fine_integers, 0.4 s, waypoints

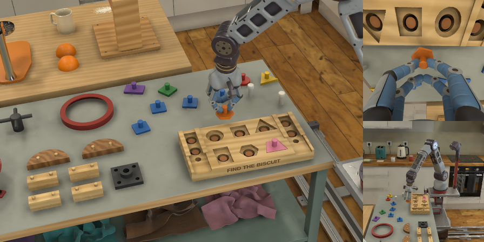R 640 -390 84, 0 -18 -98, 100 -1 0, 9, tips 18 -13 146, 18 12 146, -18 5 144, -18 -6 144. Base. Camera 1068 931 1126, -17 -76 -62, -97 26 -5
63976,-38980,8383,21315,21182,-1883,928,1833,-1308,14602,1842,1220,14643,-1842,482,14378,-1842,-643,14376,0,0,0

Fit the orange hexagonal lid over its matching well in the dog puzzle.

62855,-28876,8419,19512,22764,-1742,0,1833,-29,14065,1842,-638,13775,-1842,-647,13832,-1842,459,13894,0,-4,0
